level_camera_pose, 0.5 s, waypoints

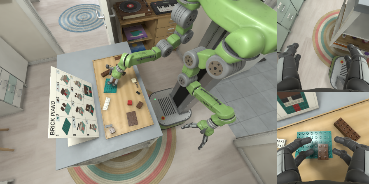R -201 784 536, -55 84 1, 2 0 100, 56, tips 18 -35 136, 18 36 137, -18 34 137, -18 -34 137. L 356 844 132, -45 84 -31, -55 2 84, 126, tips 18 74 147, 18 -74 147, -18 -74 147, -18 74 147. Base. Camera 835, 1 88 48, 100 -1 0
R450696384445584501502500600056t500500500i500500500m500500500r500500500 L589711283455584469445502584126t500500500i500500500m500500500r500500500 B500500500

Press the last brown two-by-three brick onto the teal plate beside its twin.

R454691378445583488479500598053t500501499i500498498m500502498r500499498 B500499500
